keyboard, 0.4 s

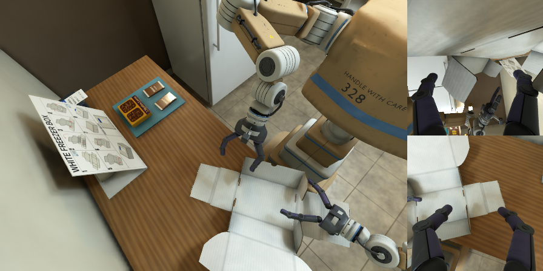R 65 574 200, -30 82 -48, -85 0 53, 89, tips 0 -53 146, 0 53 147. L 278 704 104, -64 38 66, -75 -11 -66, 126, tips 0 81 142, 0 -81 142. Base. Camera 1574, -7 89 45, 100 8 0

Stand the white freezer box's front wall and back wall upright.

R> d66 f16 s51 i5 q9 l2 L> d1 s1
